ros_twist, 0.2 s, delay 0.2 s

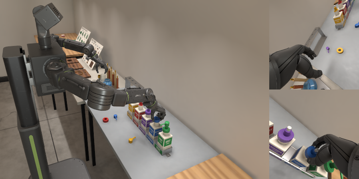R 537 -406 158, -2 0 -100, 100 -8 -2, 31, tips 12 17 104, 20 62 105, 5 60 105, -8 33 49, -18 33 45. L 453 268 203, 0 0 -100, -87 50 0, 45, tips 12 -11 104, 20 -68 105, 5 -68 106, -8 -34 55, -18 -33 50. Base. Camera -46 -1177 829, 43 78 -45, 88 -47 4

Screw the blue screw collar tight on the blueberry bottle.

right_twist: {linear: {x: 0.001, y: 0.000, z: -0.001}, angular: {x: -0.01, y: 0.01, z: -0.57}}
right_gripper: {position: 0.018}
right_thumb: {thumb_x: -0.017, thumb_y: -0.072, thumb_z: 0.016}
right_index: {index_x: 0.006, index_y: 0.035, index_z: 0.005}
right_middle: {middle_x: 0.001, middle_y: 0.034, middle_z: 0.015}
right_ring: {ring_x: 0.002, ring_y: 0.000, ring_z: 0.005}
right_little: {little_x: -0.001, little_y: -0.004, little_z: 0.008}
left_twist: {linear: {x: 0.000, y: 0.000, z: 0.000}, angular: {x: 0.00, y: 0.00, z: 0.00}}
left_gripper: {position: 0.045}
left_thumb: {thumb_x: 0.000, thumb_y: 0.000, thumb_z: 0.000}
left_index: {index_x: 0.000, index_y: 0.000, index_z: 0.000}
left_middle: {middle_x: 0.000, middle_y: 0.000, middle_z: 0.000}
left_ring: {ring_x: 0.000, ring_y: 0.000, ring_z: 0.000}
left_little: {little_x: 0.000, little_y: 0.000, little_z: 0.000}
cmd_vel: {linear: {x: 0.000, y: 0.000}, angular: {z: 0.00}}
